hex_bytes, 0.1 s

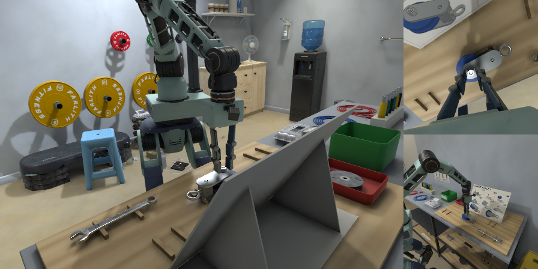R 48 335 662, 0 100 0, -87 0 -49, 27. Base. Camera 424, -1 35 94, 100 4 0

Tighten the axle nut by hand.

7FD7F67FE7FE7FF7F0FF3800800800
